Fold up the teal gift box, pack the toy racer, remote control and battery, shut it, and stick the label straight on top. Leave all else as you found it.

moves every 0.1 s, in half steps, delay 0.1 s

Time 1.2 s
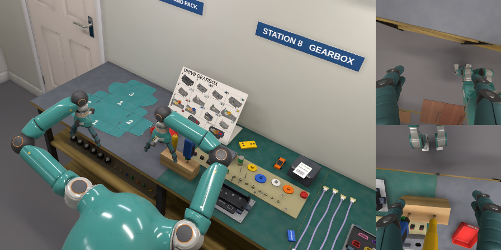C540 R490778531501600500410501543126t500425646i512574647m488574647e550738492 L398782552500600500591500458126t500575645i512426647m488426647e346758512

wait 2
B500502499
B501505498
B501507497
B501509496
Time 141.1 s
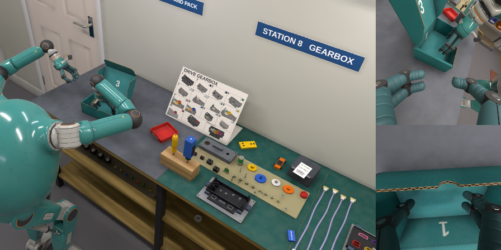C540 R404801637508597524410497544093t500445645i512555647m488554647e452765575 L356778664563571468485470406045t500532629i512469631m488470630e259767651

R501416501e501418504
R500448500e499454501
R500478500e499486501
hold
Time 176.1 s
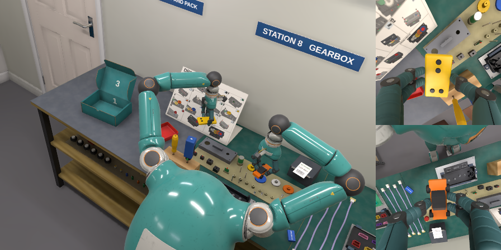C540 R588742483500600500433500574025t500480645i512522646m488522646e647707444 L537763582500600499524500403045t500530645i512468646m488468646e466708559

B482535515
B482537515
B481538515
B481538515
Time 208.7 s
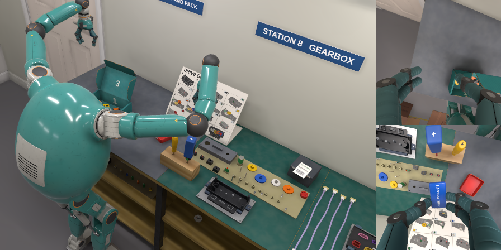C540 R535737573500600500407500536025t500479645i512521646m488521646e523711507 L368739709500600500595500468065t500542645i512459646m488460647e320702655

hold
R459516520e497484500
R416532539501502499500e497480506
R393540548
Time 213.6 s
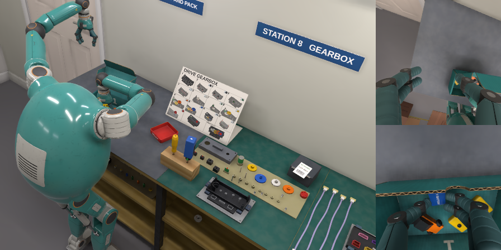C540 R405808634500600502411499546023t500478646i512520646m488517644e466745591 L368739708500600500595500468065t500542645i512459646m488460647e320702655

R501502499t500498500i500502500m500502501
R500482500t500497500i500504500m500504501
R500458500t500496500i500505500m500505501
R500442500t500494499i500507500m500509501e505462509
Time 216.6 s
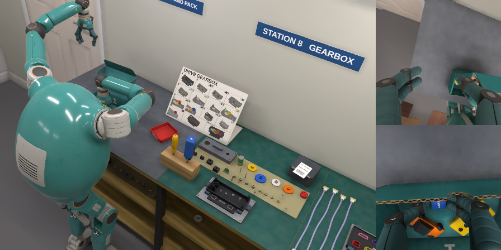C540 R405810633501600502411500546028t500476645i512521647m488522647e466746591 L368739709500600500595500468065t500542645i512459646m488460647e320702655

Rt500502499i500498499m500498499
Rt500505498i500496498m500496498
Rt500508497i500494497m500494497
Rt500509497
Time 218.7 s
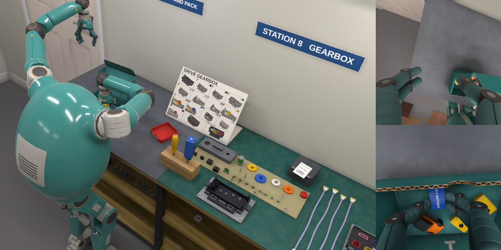C540 R406810636501600502411500546026t500477645i512520646m488521646e465745591 L368739709500600500595500468065t500542645i512459646m488460647e320702655

R500494500t500498500i500503500m500503500
R500474500t500497500i500504500m500504500
R500454500t500495500i500508500m500507500
R500444500t500496500e504464507
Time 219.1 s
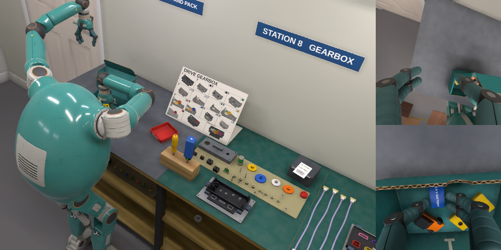C540 R406807636501600502411500546031t500474645i512522646m488523646e466744591 L368739709500600500595500468065t500542645i512459646m488460647e320702655

R499442499
R497436494
R495434491
R497456494
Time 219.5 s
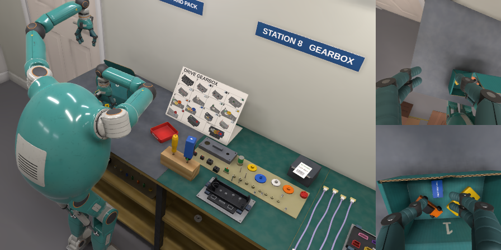C540 R406795635501600502411500546041t500470645i512529647m488528646e467737593 L368739709500600500595500468065t500542645i512459646m488460647e320702655

hold
R500500500
hold
R506498497499502501500t500504500i500496500m500496500 Lt500504500i500496500m500496500
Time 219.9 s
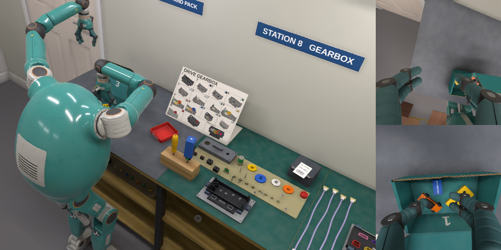C540 R406789635501600502411500546041t500470645i512529647m488529646e467734593 L368739709500600500595500468065t500542645i512459646m488460647e320702655

R540492481500514506500t500505500i500495500m500495500
R577484465503528511500t500505500i500495500 Lt500503500i500497500
R604480461504540516500t500501500i500499500m500499500
R614480468504548518500t500505499i500496499m500497499e622508427
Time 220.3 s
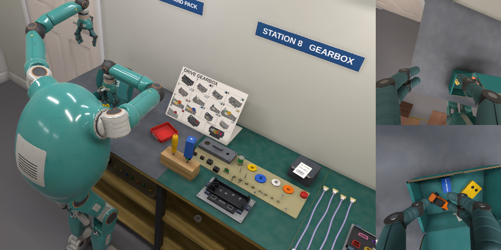C540 R416786629496600504418494557032t500475645i512524647m488524646e477735589 L368739709500600500595500468072t500545645i512456646m488456647e320702655

R616484485501556521500t500501500i500499500m500499500
R613488505501560524500t500504499i500497499m500497499 L504500499499504499500
R607496530498562527500t500499501i500500501m500499501 L527506488492522491500
R598502556495564527500t500502500i500499500m500499500 L554510476485544481500
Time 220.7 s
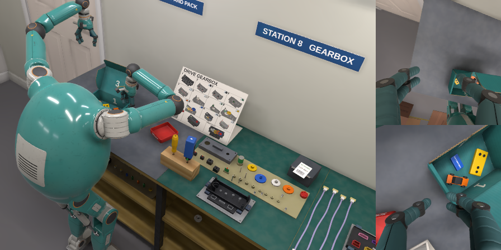C540 R443783629480597511457481588027t500478645i512522646m488522646e504739568 L371739707503600498592496462072t500545645i512456646m488456647e321703656

R581510581491562528500t500499501i500500501m500500501 L570512472484556474500
R566514595491558528500t500499500 L575514472485560470500
R552518600492552527500 L575514475488560467500
R539518595491546522500 L577514473488560464500
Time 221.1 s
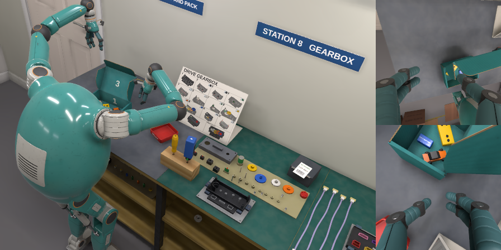C540 R457785645467593516497482598028t500477645i512522647m488522647e504742567 L385742701517597483569476432072t500545645i512456646m488456647e325706658

R520512558496528513500 L575516475491558462500
R504504521 L574518476494558459500
L575516475497556456500
L577516473499554453500
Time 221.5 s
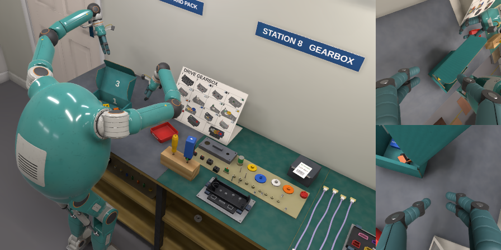C540 R461787656462591519515486598029t500476645i512522647m488522647e499744572 L403745695535587464519456412072t500545645i512456646m488456647e335714661

L573520474501552452500
L568520476504548452500
L566520476505544451500
L557516476505538453500
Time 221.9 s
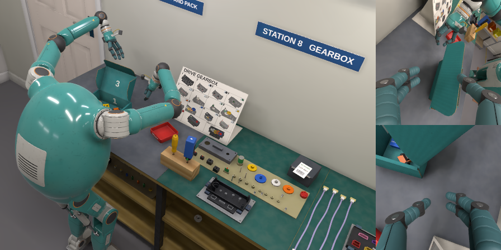C540 R460787656463591519515485598029t500476645i512522647m488522647e499744572 L417748689547574452476458412072t500545645i512456646m488456647e341720662

L533510485503522472500
L510504496502508490500
hold
R500500500
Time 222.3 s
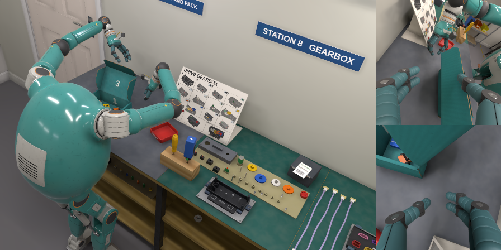C540 R460787656463591519515485598029t500476645i512522647m488522647e499744572 L423750687552566446457466417072t500545645i512456646m488456647e345726663

L500504497
L500520489
L498534477
L487528463499500501500e452514496
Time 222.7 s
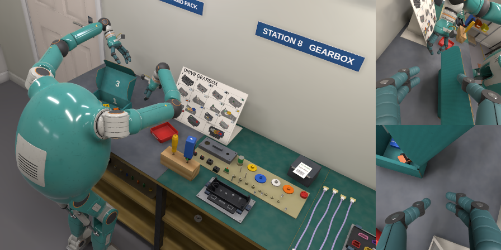C540 R460787656463591519515485598029t500476645i512522647m488522647e499744572 L423754684552566446457465416072t500545645i512456646m488456647e342729662

L477512450496500501500
L470504443496500501500
L469504441496500501500
L470504443496500501500
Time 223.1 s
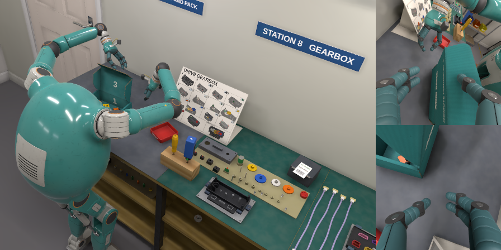C540 R460787656463591519515485598029t500476645i512522647m488522647e499744572 L418756674551566445458463417072t500545645i512456646m488456647e332730661

L473504443496500501500
L471504441496500501500
R496502504500500503500 L470506443496502501500
R473516518505500511500 L473514446
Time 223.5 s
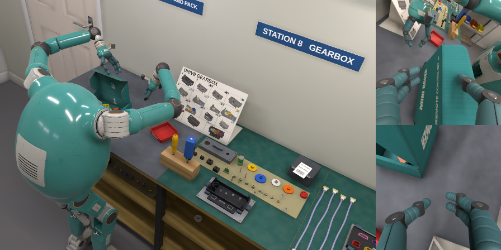C540 R460787656462591519515485598029t500476645i512522647m488522647e499744572 L412757662551565443459460418072t500545645i512456646m488456647e320730658

R447534534511500523500 L475524449499500501500e455492482
R434544541514500529500e466546511 L475530451
R433544543515500530500e462546512 L475534454501500499500
R433542543515500527500 L479534461514500492500
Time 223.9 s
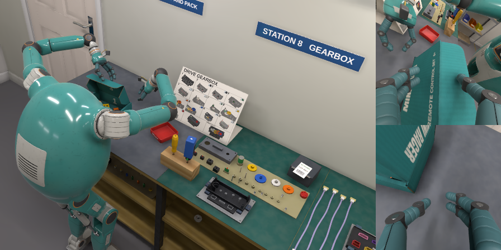C540 R449793663448581526518481597029t500476645i512522647m488522647e494750575 L406762651550565443459460418072t500545645i512456646m488456647e310729655

R430542540512502524500 L484534469527500488500
R424532537508502514500 L485530473533500485500
R420530532 L488536476533502482500
R420528530 L490544481533502482500
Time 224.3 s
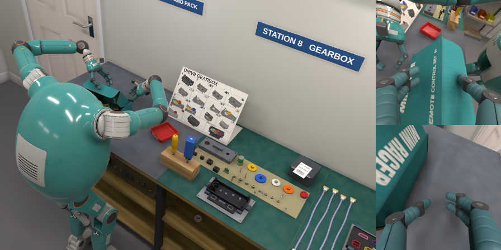C540 R433801672437571532521476595029t500476645i512522647m488522647e483758579 L403769644556569455456480413073t500546645i512456646m488456647e300726649

R425526523 L492552486530500485500
R449516505 L497554494523500489500t500498500
R475504488 L501550501514500492500t500497500
R493502487 L503532506t500496500
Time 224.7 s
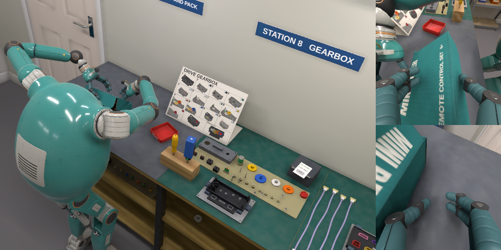C540 R420805675437571532521476595029t500477645i512522647m488522647e471760584 L402779642563571468454501411075t500549645i512456646m488456647e293724644

Lt500494500
hold
Rt500497501 Lt500492501
hold
